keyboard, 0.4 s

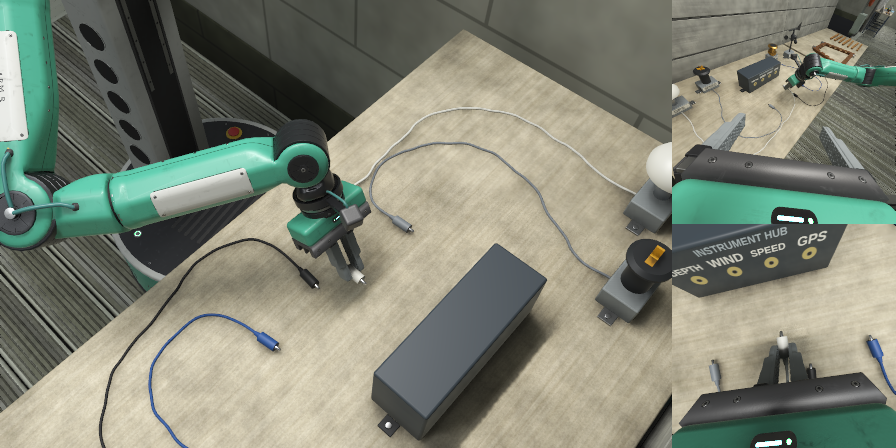R 10 870 481, 31 89 -32, -71 -1 -70, 14. L 124 585 907, -18 50 -85, -98 -3 19, 110. Camera 932, -1 84 54, 100 1 0

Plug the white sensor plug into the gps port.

R> d5 s76 q1 x14
